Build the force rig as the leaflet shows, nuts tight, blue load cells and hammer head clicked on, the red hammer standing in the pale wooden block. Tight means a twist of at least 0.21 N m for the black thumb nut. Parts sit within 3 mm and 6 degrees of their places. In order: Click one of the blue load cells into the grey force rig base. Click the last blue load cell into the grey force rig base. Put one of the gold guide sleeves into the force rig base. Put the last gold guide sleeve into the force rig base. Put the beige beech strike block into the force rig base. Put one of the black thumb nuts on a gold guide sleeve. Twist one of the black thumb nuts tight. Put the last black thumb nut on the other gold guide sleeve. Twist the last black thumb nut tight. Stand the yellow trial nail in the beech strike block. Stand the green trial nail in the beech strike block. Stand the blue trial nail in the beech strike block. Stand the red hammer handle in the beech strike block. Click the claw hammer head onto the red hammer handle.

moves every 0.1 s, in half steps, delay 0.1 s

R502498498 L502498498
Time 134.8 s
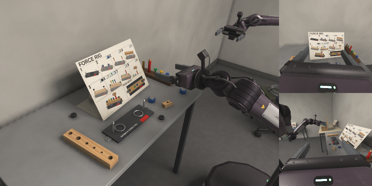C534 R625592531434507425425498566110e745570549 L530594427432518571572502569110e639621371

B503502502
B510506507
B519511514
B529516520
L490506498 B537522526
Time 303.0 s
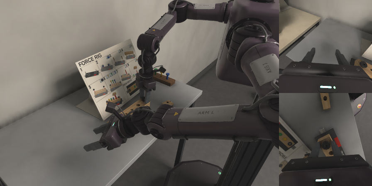C534 R514654461500600500549500413039e552559518 L465634373420558517521500598070e568555314

R504498498500400500500e493466484
R504498500500396500500
R502498500500396500500
R502498502500398500500
R502498502500398500500e495466480
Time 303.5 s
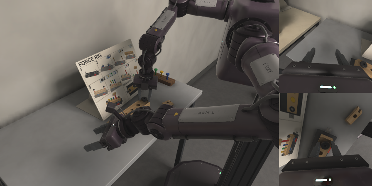C534 R514654461500600500599500484037e551551516 L465634373420558517521500598070e568555314

R502498500500398500500
R504498500500398500500
R504498500498398500500
R502498502498398500500e499464476
R502498502500398500500e499472478
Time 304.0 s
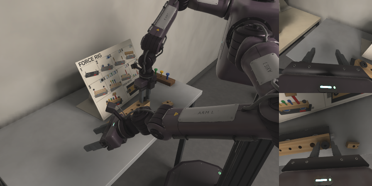C534 R514654461500600500562500579037e551542511 L465634373420558517521500598070e567554314

R502498502500398500500e499488486
R504492502500408500507e500490494
R506462506500446504500e508472506
R509440518502486508500e517458525
R520448551505504514500e526458549
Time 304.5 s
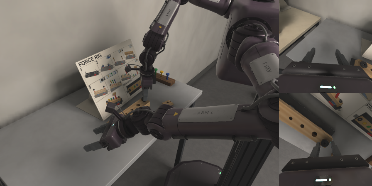C534 R514649462498600500493500600037e551535509 L465635373420558517521500598070e567554314

R530472581507510520500e535464568
R534488598507512526500e541476576
R533496600507512528500e546506592
R533498600507514530500e553528603
R532500598507514532500e563538601
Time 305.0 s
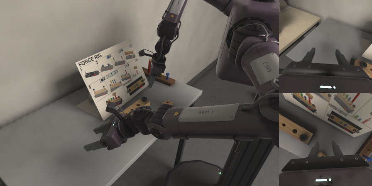C534 R522643485476597507504493600044e562528529 L465634373420558517521500598070e567554314

R532496594507512532500e576548598
R532496592507512532500e596562600
R530496591504512534500e624572600
R530496591504512534500e642560585
R528496585505510530500
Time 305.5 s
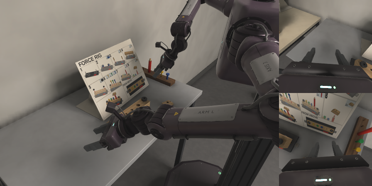C534 R529642508452586515517492598044e587542558 L465634373420558517521500598070e567554314

R527496575503508528500e656532541
R525494571501508526500e665540520
R527494575501508526500e658544501 Le496502504
R526494579501506528500e639538484 Le496502502
R528500585501506528500e605522477
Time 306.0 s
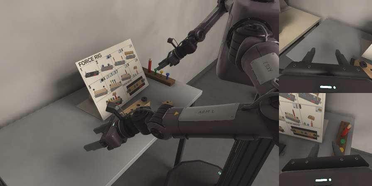C534 R537642531432570523528496596044e630553567 L465634374420558517521500598070e567554314

R530510587503506526500
R521532561503504518500e512508495
R509550528
R502540506500500504500e460512508
R500516500e488512499
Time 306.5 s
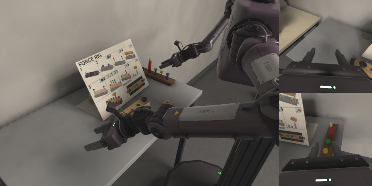C534 R542649547423558526532500595044e643557564 L465634374420558517521500598070e567554314

R502504498e502510496
Le500504502
hold
hold
hold
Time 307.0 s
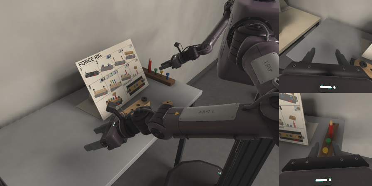C534 R542650547422557526532500595044e641559564 L466634374420558517521500598070e567554314

hold
hold
R504500498
hold
hold
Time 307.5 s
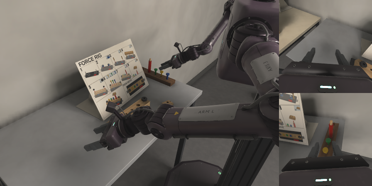C534 R542651547422557526532500595044e641559564 L465634374420558517521500598070e567554314

hold
R502518496
R502536494
R502540496e472526503
R502532500e484524499
R504518500e494512500
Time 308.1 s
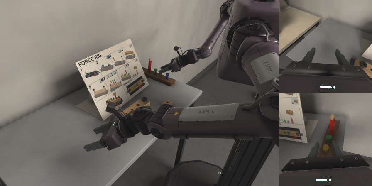C534 R542656546422558526532500595044e637563565 L465634374420558517521500598070e567554314

Re498504500
hold
R502498500500500500460
R502498500500500500460
R502498500502500500460
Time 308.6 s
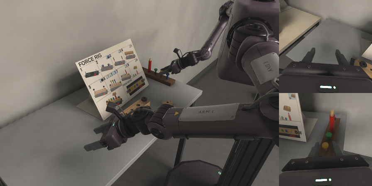C534 R542659546422558526532500595044e636565565 L465634374420558517521500598070e567554314

hold
R502500500500500500460
hold
hold
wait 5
R500470500
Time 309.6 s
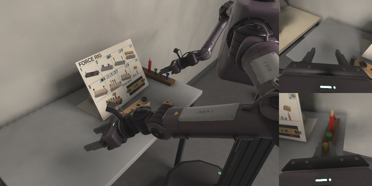C534 R542659546423558526532500595020e636565565 L465634374420558517521500598070e567554314

R498442494
R487436467500494500500
R473442441500490500500
R460460418500488500500
R452478404500486500500
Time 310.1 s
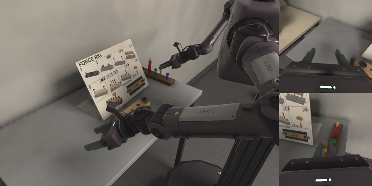C534 R540648542422558524530500596020e641561564 L466634374420558517521500598070e567554314

R451486398500484500500
R453486400500484502500e422532502
R455486398498482502500e418526498
R455484398498482500500
R455484398500482500500
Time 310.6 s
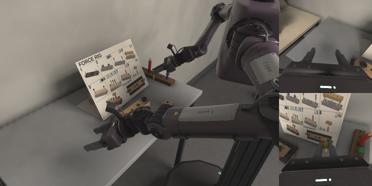C534 R527643515419557513516500599020e621569565 L465634374420558517521500598070e567554314

R455486398500480500500
R455486400500480500500
R455484400500480500500
R455486398500480500500
R455486398498480500500
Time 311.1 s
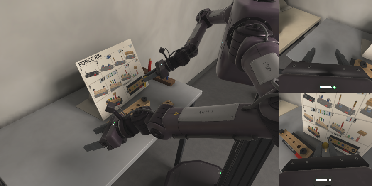C534 R512638484418558497496500600020e600577559 L465634373420558517521500598070e567554314

R455486400498480500500
R457484400500482500500
R457484400500482500500
R457484400498482500500
R456484402498484502500
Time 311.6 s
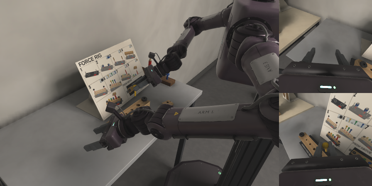C534 R499635456420558483478500598020e581585545 L465634373420558517521500598070e567554314

R456486402500486502500
R456492404500486500500
R460502410500488500500
R475528441500492500500
R491548476
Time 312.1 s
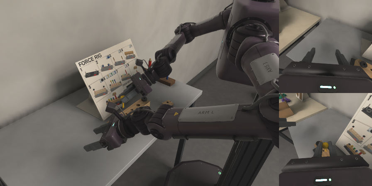C534 R486633429423558472466500594020e566589525 L465634373420558517521500598070e567554314

R500538498500498502500
R504516504
hold
hold
hold
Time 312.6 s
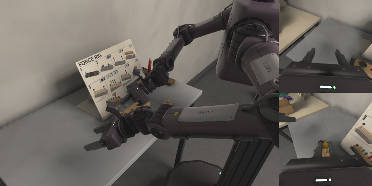C534 R484641426424557470464500593020e565590522 L465634374420558517521500598070e567554314

R502498500
hold
R504496502
hold
R502498502
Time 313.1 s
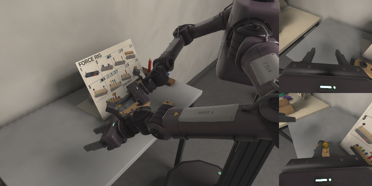C534 R484640425424557470464500593020e565590522 L465634373420558517521500598070e567554314

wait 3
R504500502
R504502504
R502506504
R502510502
R504510500
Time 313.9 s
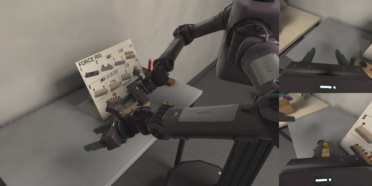C534 R484641426424557470464500593020e565590522 L465634373420558517521500598070e567554314

R504510500
R502510500
R502508500
R504508502
R504510502
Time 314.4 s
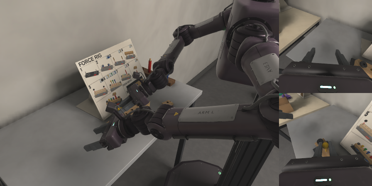C534 R484644426423557471464500593020e565590521 L465634373420558517521500598070e567554314

R502512502
R502510500
R504508500
R504510502
R502510502
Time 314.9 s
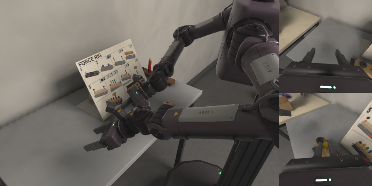C534 R484647426424557470464500593020e565591520 L465634373420558517521500598070e567554314

R502506500
hold
hold
R504500500500500500516
hold
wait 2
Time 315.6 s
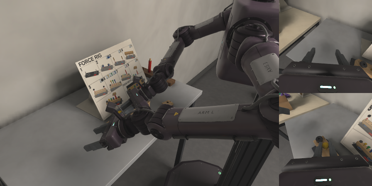C534 R484649426423557471464499593020e565591520 L465634373420558517521500598070e567554314

hold
hold
R502488502500500500508
R502458504
R507432514
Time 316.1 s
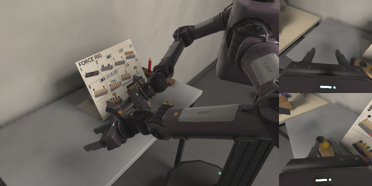C534 R485648426424557471464499593044e565591520 L465634373420558517521500598070e567554314

R520442549500504500500
R532466584500506500500
R539486600500506500500
R541498606500508500500
R543502606500508500500
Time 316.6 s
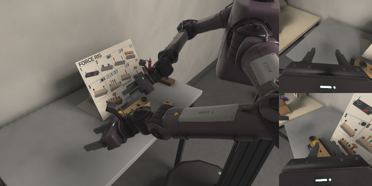C534 R491637444422557474468500595044e572586535 L465634374420558517521500598070e567554314

R543502604500508500500
R541502602500508500500
R541504604500508500500
R541504604500510500500
R543504606500510500500
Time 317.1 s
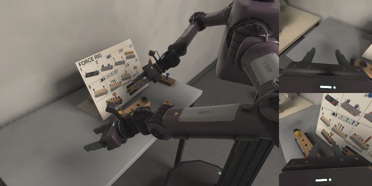C534 R502638473421558480475500597044e591579555 L465634373420558517521500598070e567554314

R543502604500510500500
R543504604500510500500
R541504604500510502500
R541502606500510500500
R541502604500508500500
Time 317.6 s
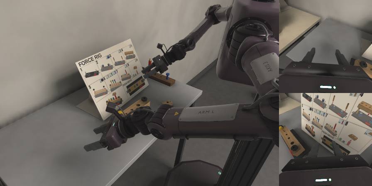C534 R514639502419557488485500599044e616571564 L465634373420558517521500598070e567554314

R541502604500508500500
R543504604500510500500
R541502604500510500500
R541502604500508500500
R541504604500506500500
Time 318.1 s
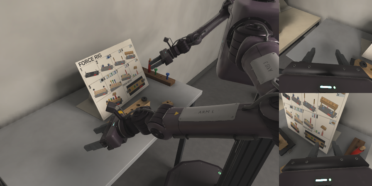C534 R525640530418558494493500600044e638561565 L465634374420558517521500598070e567554314

R541510600500506500500
R536520588500506500500
R523542557
R511556525
R504540504
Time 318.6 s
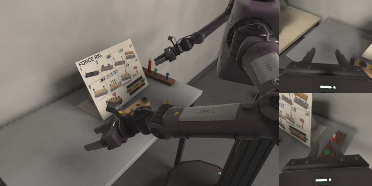C534 R533647552418558497497500600044e647556563 L466634374420558517521500598070e567554314

R502514500
R502502498500502500500
R502498498
hold
hold
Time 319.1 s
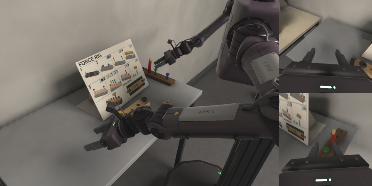C534 R533651552418558498498500600044e644558564 L465634374420558517521500598070e567554314

hold
hold
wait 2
R502518498
R502538498
R500542498
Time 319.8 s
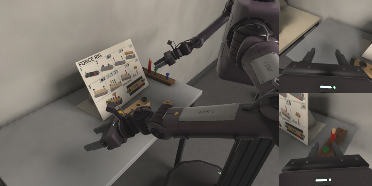C534 R533653552418558498498500600044e643559564 L466634374420558517521500598070e567554314

R500532500e474514505
R502516500
hold
hold
R502498498500500502460
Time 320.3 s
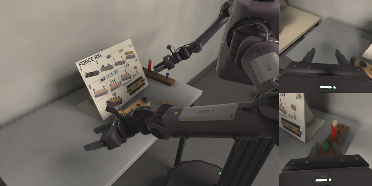C534 R533659552418558498498500600044e638562565 L465634374420558517521500598070e567554314

R502498500500500502460
R502500500500500500460
hold
hold
R502498498500500500464
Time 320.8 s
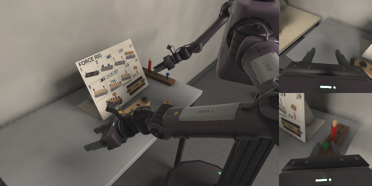C534 R533659552418557498498500600029e638562565 L465634374420558517521500598070e567554314

hold
hold
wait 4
R500472500
R498446496
R491436472500496500500
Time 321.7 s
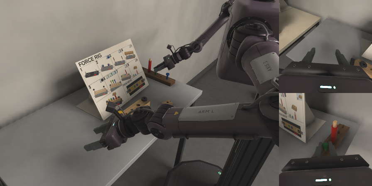C534 R533659552418558498498500600020e640561565 L465634374420558517521500598070e567554314

R483440443500492500500
R472458421500490500500
R466478404500490500500
R465486398500488500500
R467484398500488500500
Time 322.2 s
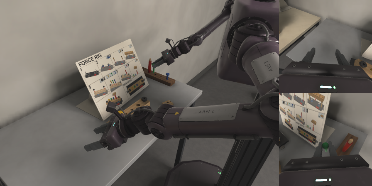C534 R527645536419558493491500600020e640559565 L466634373420558517521500598070e567554314

R467484398500488500500e442522507
R467486398500486500500
R467484398500486502500
R467486398500486500500
R467486398500484500500
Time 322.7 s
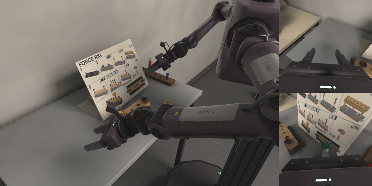C534 R517641508420557483479500598020e624566566 L465634374420558517521500598070e567554314

R467484400500484500500
R469484398500486500500e415522480
R467484400500486500500e411518474
R467486400500486500500e413518468
R467486400498486500500e416518462
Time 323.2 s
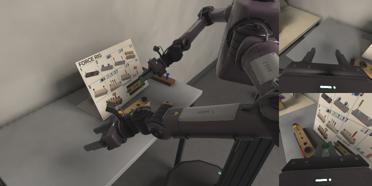C534 R507637479423558472466500594020e602573561 L465634373420558517521500598070e567554314

R469484400498486502500
R469484400500486502500
R469484400500488500500
R469486400500490500500
R470494405500490500500
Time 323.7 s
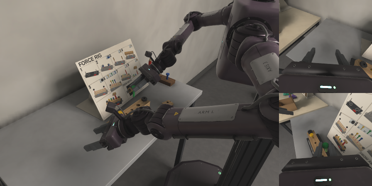C534 R497633451427557462454500589020e580578548 L465634373420558517521500598070e567554314

R472504413500490500500
R484528445
R495548478
R502538496
R504514502
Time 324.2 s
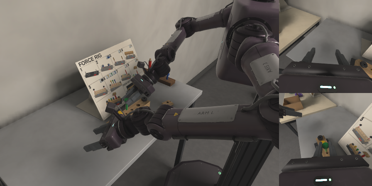C534 R491639432430558458449500586020e569583534 L465635373420558517521500598070e567554314

hold
hold
hold
hold
hold
